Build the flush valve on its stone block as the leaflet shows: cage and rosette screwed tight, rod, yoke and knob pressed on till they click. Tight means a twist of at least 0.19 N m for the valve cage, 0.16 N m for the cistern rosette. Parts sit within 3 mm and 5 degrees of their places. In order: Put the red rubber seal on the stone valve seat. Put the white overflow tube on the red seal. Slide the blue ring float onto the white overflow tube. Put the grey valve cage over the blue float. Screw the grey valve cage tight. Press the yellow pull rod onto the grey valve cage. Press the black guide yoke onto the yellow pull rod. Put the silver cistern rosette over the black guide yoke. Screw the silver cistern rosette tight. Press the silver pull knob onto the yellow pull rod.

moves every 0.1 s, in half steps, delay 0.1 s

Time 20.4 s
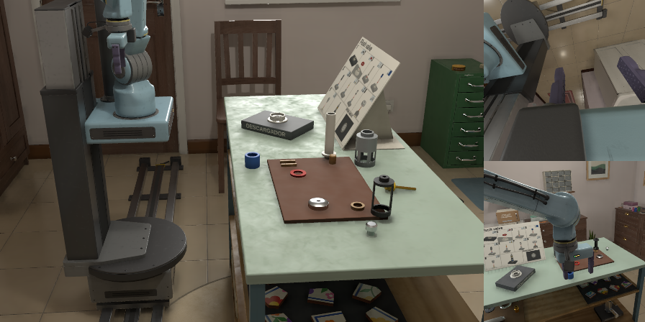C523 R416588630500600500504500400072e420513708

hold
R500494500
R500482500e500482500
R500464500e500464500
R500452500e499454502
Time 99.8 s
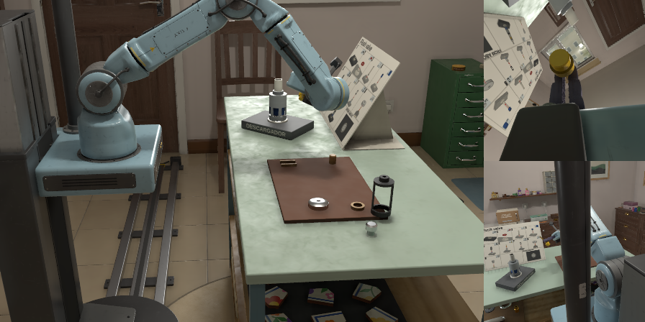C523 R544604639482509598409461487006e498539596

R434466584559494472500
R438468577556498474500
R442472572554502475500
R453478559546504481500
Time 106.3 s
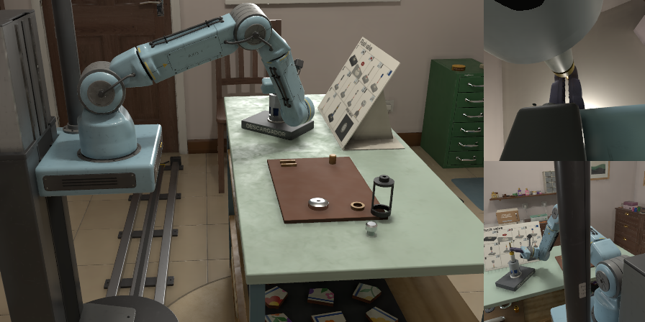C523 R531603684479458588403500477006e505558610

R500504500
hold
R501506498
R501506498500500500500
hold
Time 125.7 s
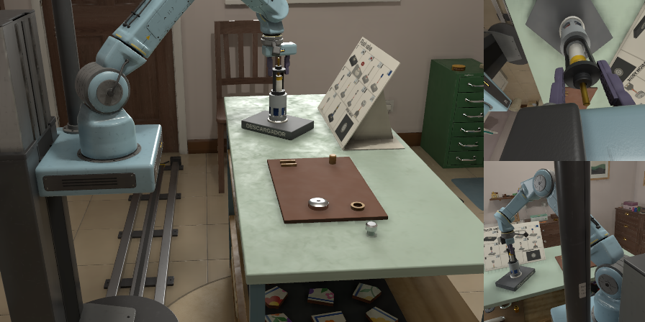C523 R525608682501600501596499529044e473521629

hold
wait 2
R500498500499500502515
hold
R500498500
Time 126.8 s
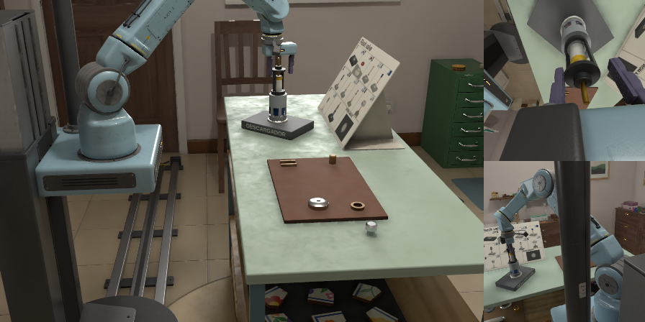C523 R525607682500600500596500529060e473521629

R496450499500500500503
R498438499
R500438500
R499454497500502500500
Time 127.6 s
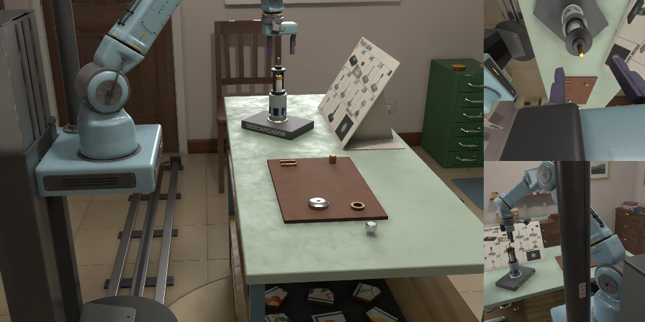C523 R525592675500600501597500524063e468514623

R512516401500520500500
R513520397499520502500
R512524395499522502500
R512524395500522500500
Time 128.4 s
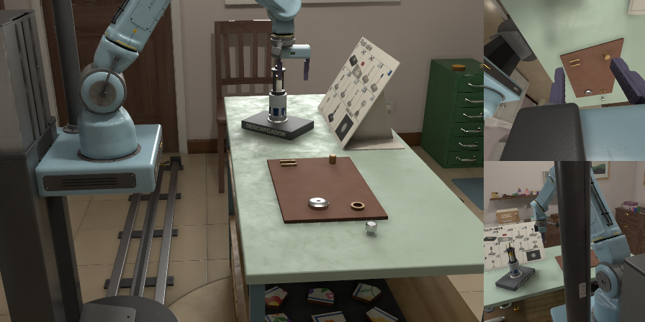C523 R530602627500600500600500491063e466507603

R512526395500522500500
R512528395500520500500
R511528399500520500500
R512528395500522500500
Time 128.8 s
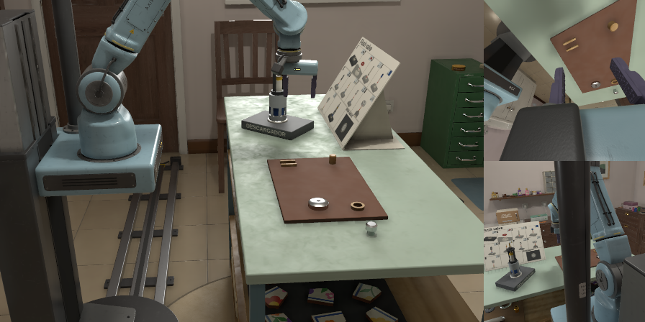C523 R532607607500600501597500477063e468508594

R511528397500522500500
R511528397498520499500
R513530397498520499500
R513534397500522500500
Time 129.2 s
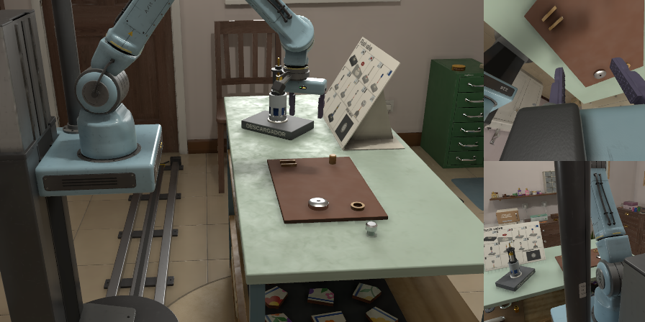C523 R535614584500600500592500462063e472511585

R512536399500520500500e526524462
R511538399500520500500
R511542405500520500500
R511548405500520500500
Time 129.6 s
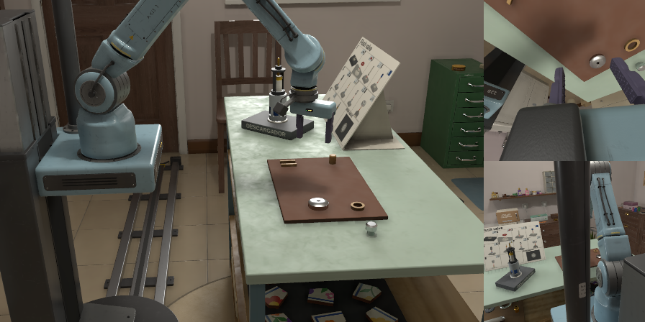C523 R537622563500600500585500448063e478517576

R511554411498518499500
R508558421498516499500
R507560437500512500500
R504556459500508500500
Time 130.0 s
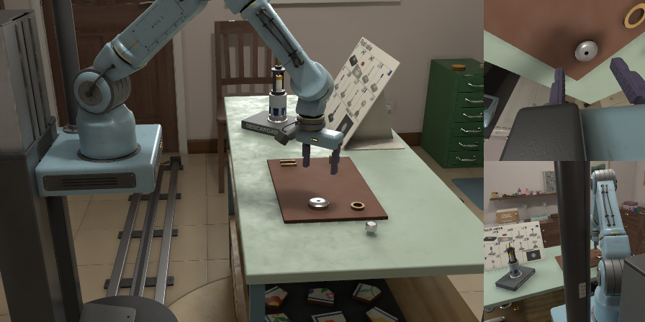C523 R539634546499600500579501438063e485526566

R502542482
R502528494499502497500
hold
R500504500
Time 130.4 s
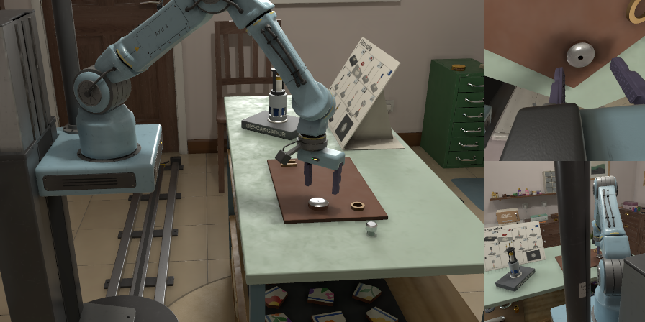C523 R540641543500600500577500437063e488530563

hold
hold
hold
R497514497
R495532496
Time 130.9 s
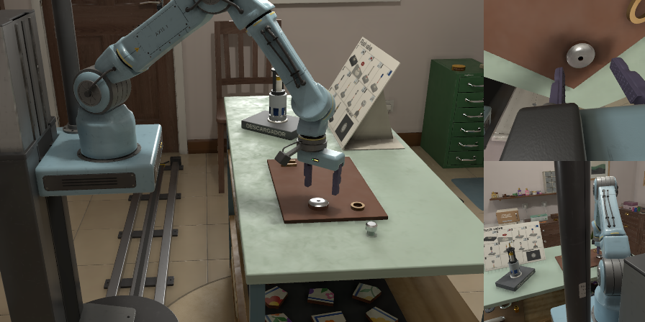C523 R539642543501600500577499437063e488531563

R497542497501500503500
R499540497
R501532496
R505518497
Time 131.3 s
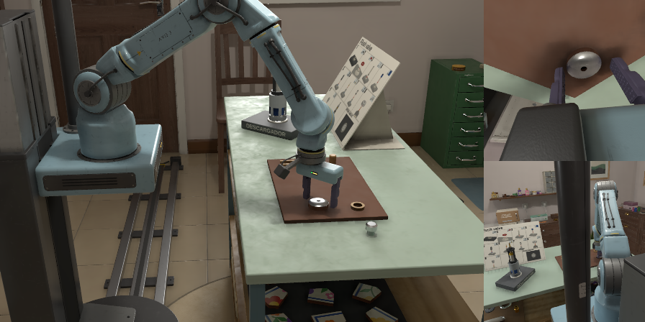C523 R539650542499600500577501437063e491536561

R504508499
hold
hold
R500500500500500500478
hold
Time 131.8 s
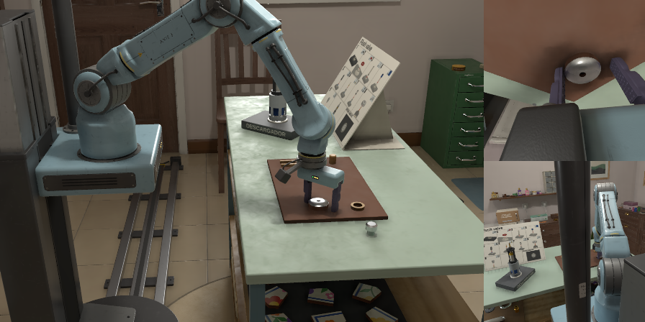C523 R540651542499600500577500437062e492537561

hold
hold
hold
hold
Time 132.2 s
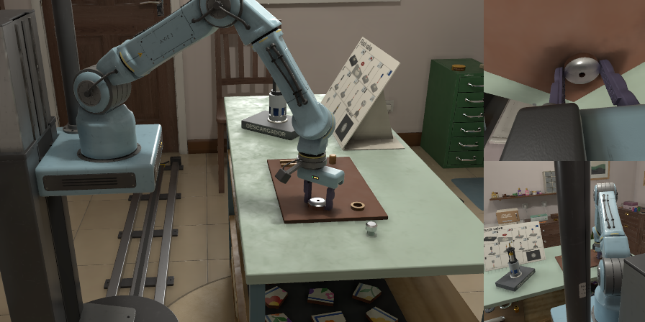C523 R540651542499600500577501437047e492537561

R500500500500500500492
hold
hold
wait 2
R500478500
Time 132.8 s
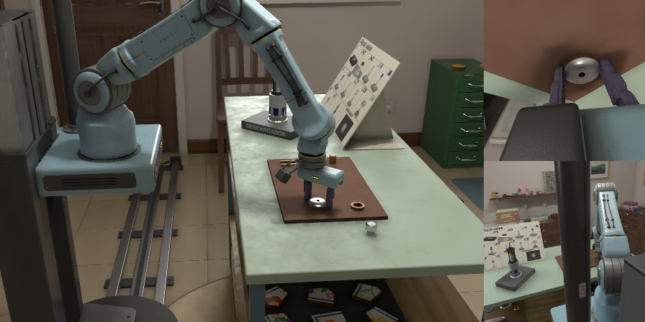C523 R540651542499600500577501437047e492537561

R499454502
R497430518501494498500
R496420541500484500500
R495420563500476500500
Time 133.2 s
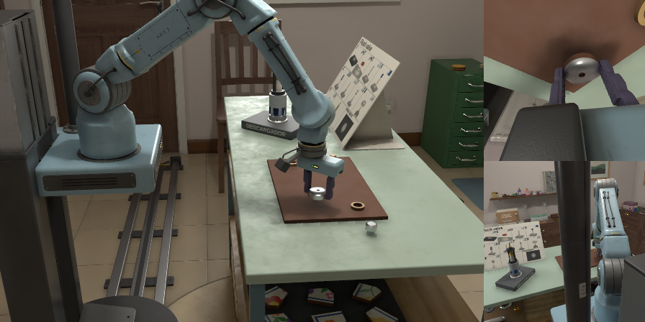C523 R539640545500600500579500439047e486528565

R494428580500468500500
R493438590500464500500
R491444598500462500500
R490452600499462502500
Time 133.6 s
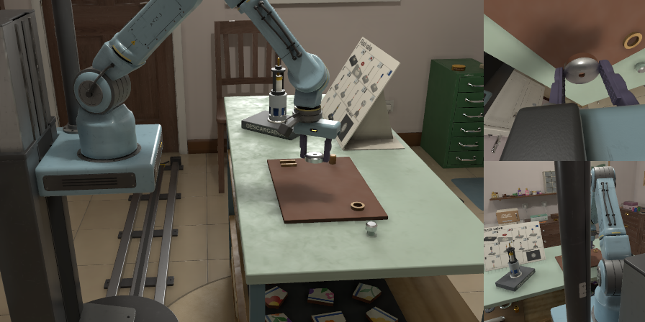C523 R538625562500600500592500460047e479517574

R491456602499460502500
R492458606500460500500e476474549
R491462604502460501500e477478547
R491466604500460500500e481482542
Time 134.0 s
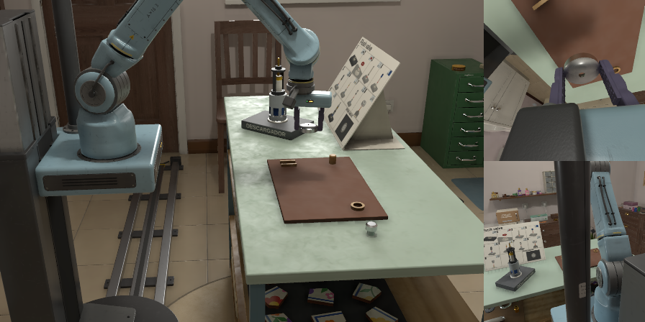C523 R536616585500600500599500489047e473511585

R490468608500458500500
R490468606500460500500
R491468604502460501500
R491468608502458501500
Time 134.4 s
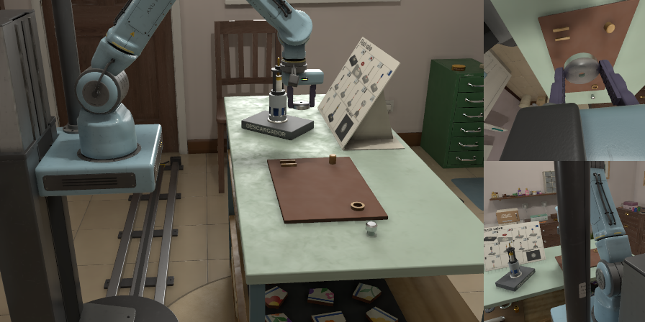C523 R534609608500600500598500520047e470509593

R492470606500460500500
R491470608500458500500
R490470606500458500500
R490470606500460500500
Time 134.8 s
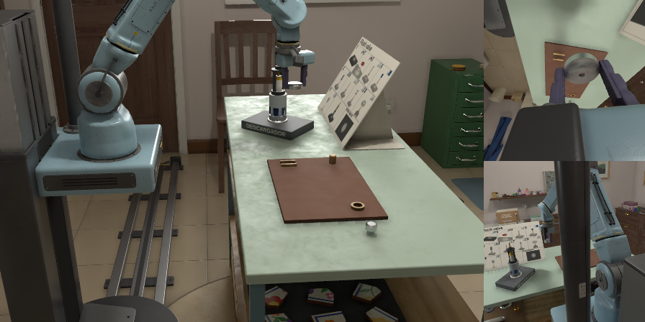C523 R532602631500600500587500549047e470509601

R491470608500460500500
R491470608500458500500
R490472606500458500500
R491474604502460501500
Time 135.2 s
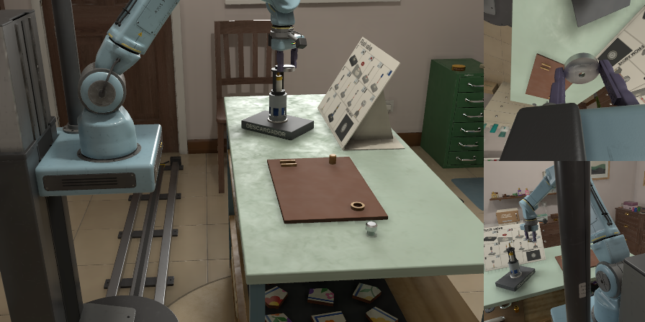C523 R530595655500600499567500574047e471512610

R491478596502464501500
R494484580500470500500
R496490561501478498500
R497498537501484498500
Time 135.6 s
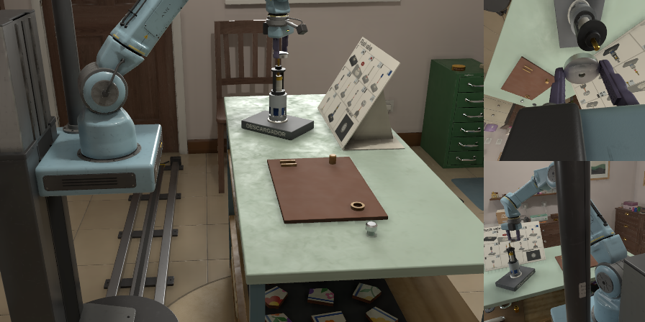C523 R528591674500600500547500588047e474517619

R498504518500492500500
R500504508
hold
hold
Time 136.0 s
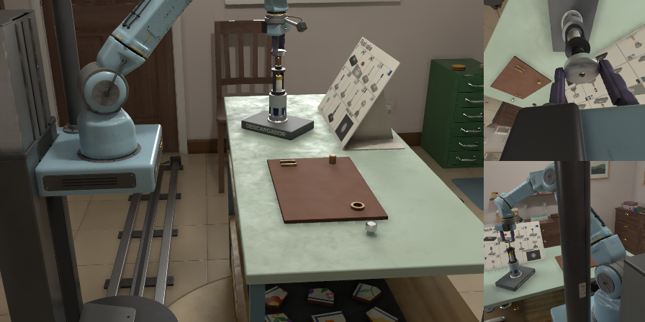C523 R528591678500600500542500591047e474518620

hold
hold
R500510500
R500518500
R502520501
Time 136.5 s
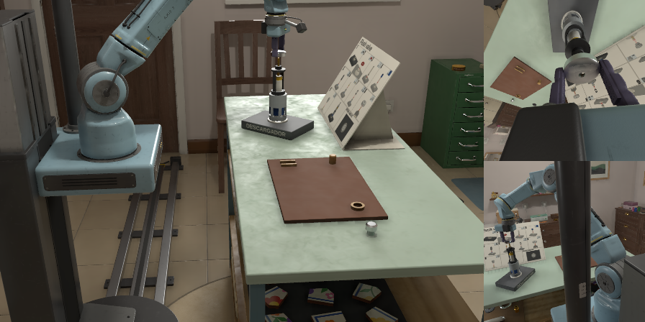C523 R528593678500600500542500591047e475518620

R500516500
R500510500
hold
hold
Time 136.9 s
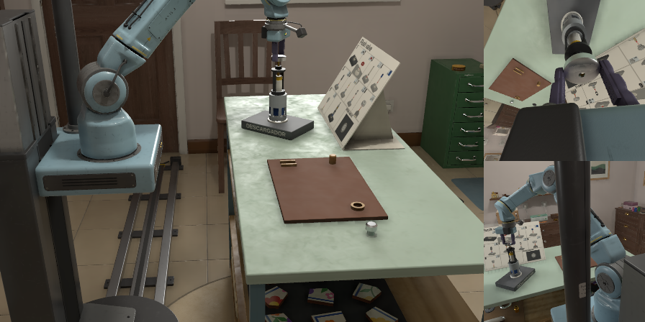C523 R528596678500600500542500591047e476519621

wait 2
R500502500
R498506499500498500500
R498510499
R500510500
R502510501
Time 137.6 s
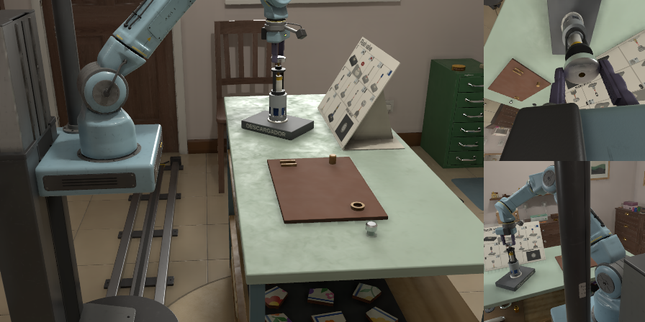C523 R528597678500600500541500591047e476520621

R500510500
R500510500
R500510500
R500510500
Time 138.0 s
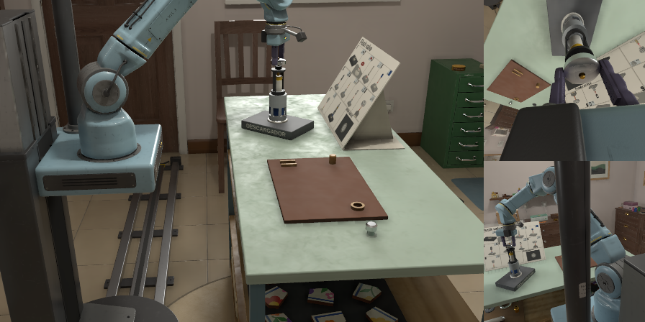C523 R528599678500600500541500591047e477520621

R500508500
R500504500
R500502500
hold
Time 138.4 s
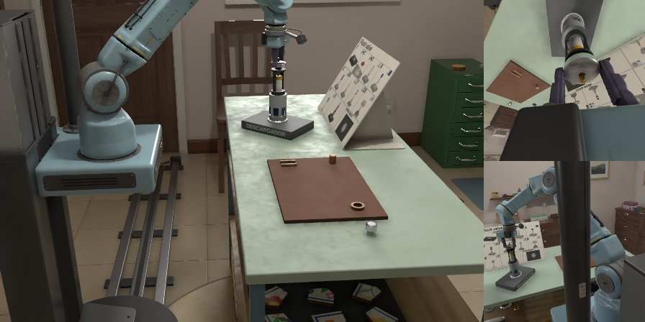C523 R528601678500600500541500591047e477521621

hold
R500502500500500500510
R500504500
R500506500
hold
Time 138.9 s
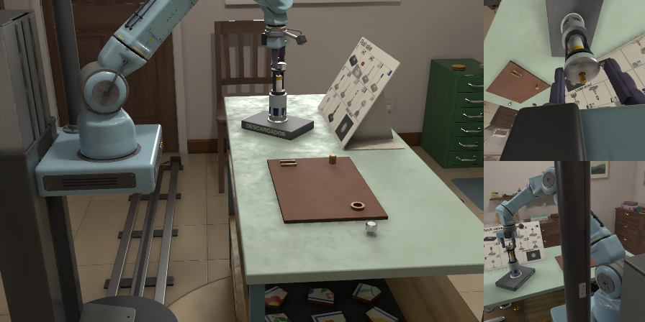C523 R528601678500600500541500591057e477521621

R500502500
R500502500500500500490
hold
R500500500
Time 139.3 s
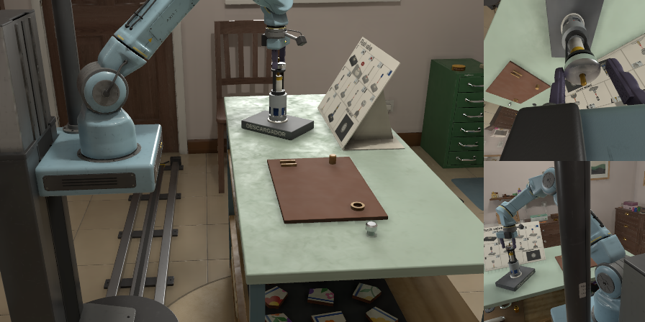C523 R528602678500600500541500591049e477521621

hold
hold
R500500500500500500504
hold
hold
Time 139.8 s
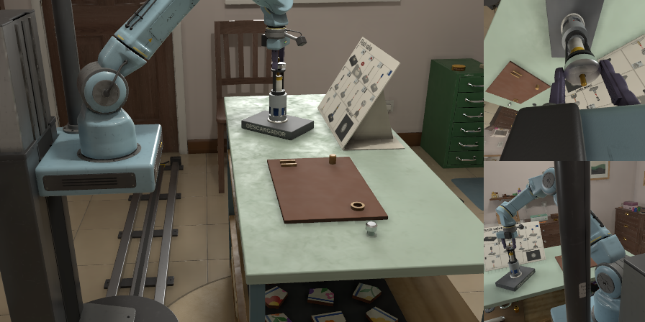C523 R528602678500600500541500591052e477521621

hold
R501498498500490500500
R504498495500474500500
R508500494500462500500
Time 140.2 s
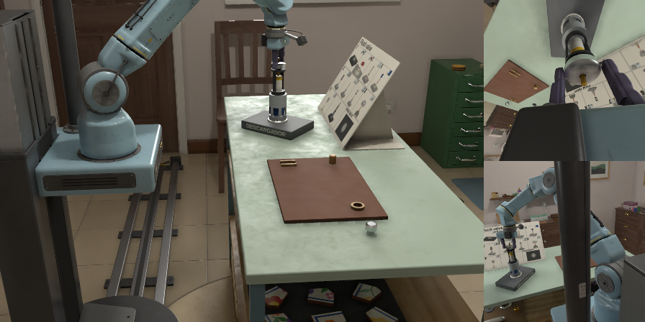C523 R528602677500600500533500594052e478521620

R509500497500458500500
R506500500500470500500
R501500503500494500500
R499500504500508500500
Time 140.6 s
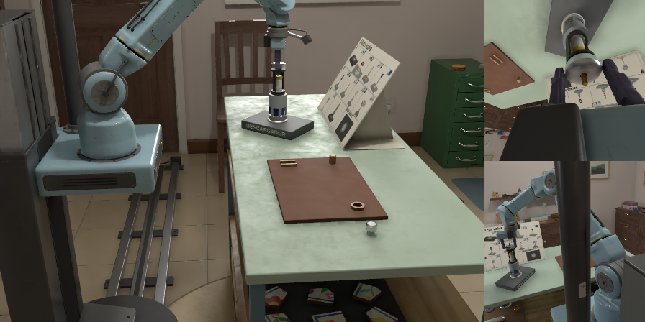C523 R529602677500600500514500599052e479522619

hold
hold
hold
R500500500500500500495
hold
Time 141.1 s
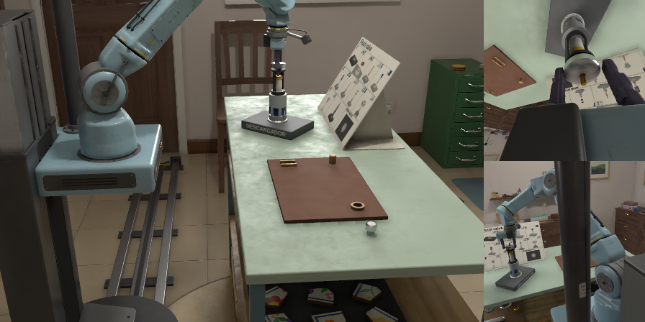C523 R529602677500600500517500599052e479522620

hold
hold
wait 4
R498500499500510500500
R496500501500524500500
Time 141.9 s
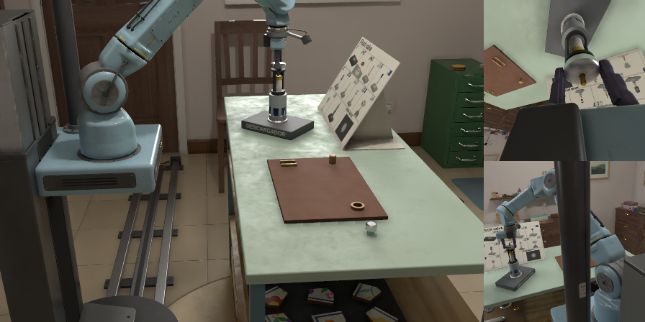C523 R529602677500600500520500598047e479522620

R491500503500542500500
R488500505500556500500
R488500505500562500500
R490500505500560500500
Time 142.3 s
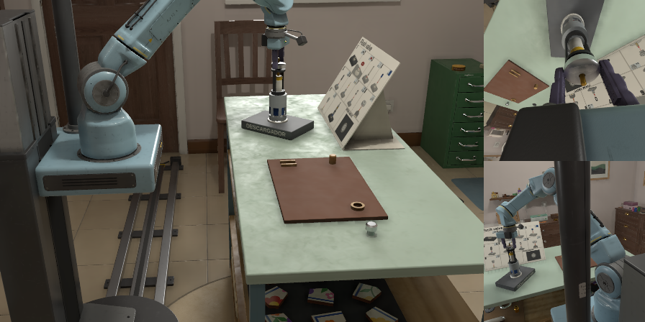C523 R527602678500600500549500587047e476520622

R494500506500546500497
R496500505500530500500
R497500501500516500496
R500500500500504500509
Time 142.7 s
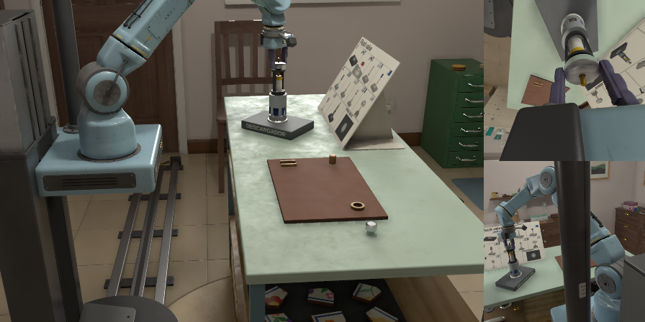C523 R526602679500600500574500568047e475520624

hold
hold
hold
R497500501500512500500
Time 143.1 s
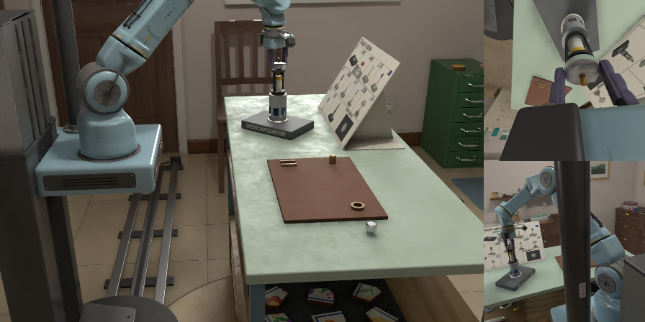C523 R526602679500600500574500568047e475520624

R497500503500524500500
R496500507500542500500
R495500509500556500500
R495500511500560500500
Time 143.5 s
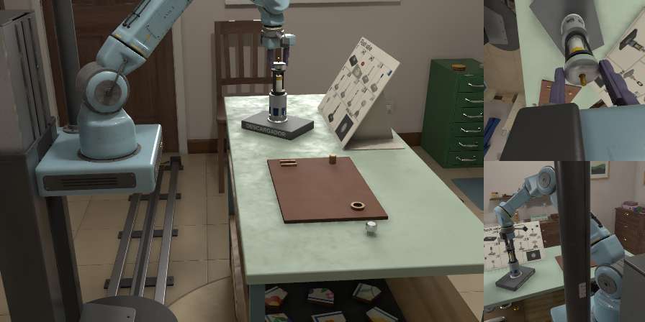C523 R525602681500600500590500544047e473519626

R497502510497558501500
R498502508497544501500
R498502506500530500500
R499502502500516500500
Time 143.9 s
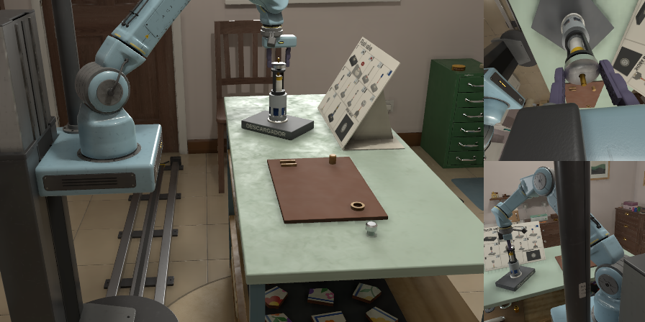C523 R524602683500600500599500511047e471520629

hold
hold
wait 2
R499500502500514500500
R501500504500530500500
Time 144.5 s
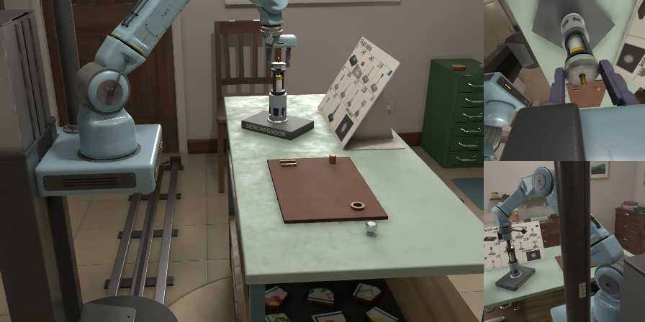C523 R525602683500600500600500508048e471520630

R501500509500548500500
R503500511500564500500
R504500514500574500500
R507500513499576502500
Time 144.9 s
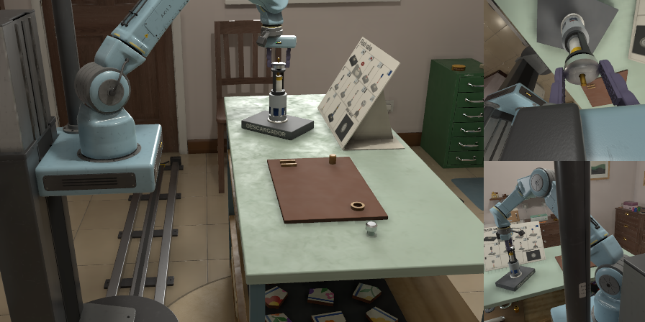C523 R525602685500600500595500469047e469521634

R508502513499576502500
R510502509500570500500
R508502507500554500500
R505502504500534500500
